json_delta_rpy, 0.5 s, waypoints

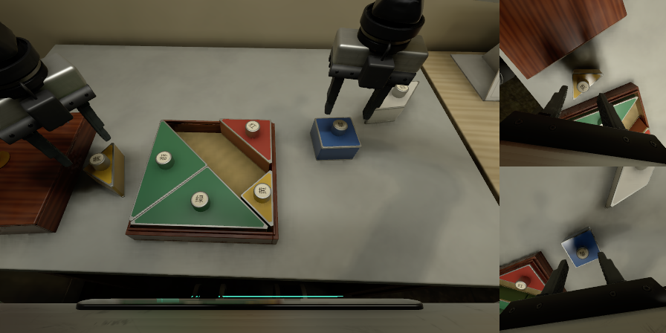R 410 -173 968, 0 0 -100, -19 -98 0, 56. L 331 262 966, 0 0 -100, 75 -66 0, 56. Base. Head 0 58. Camera 109 0 1258, 53 0 -85, 0 -100 0

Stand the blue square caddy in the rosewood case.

{"right": {"position": {"x": -0.4, "y": 0.6, "z": -38.3}, "rotation": {"roll": 0.2, "pitch": -0.2, "yaw": -0.2}}, "base": {"forward": -0.1, "left": 0.0, "turn_left": 0.0}}
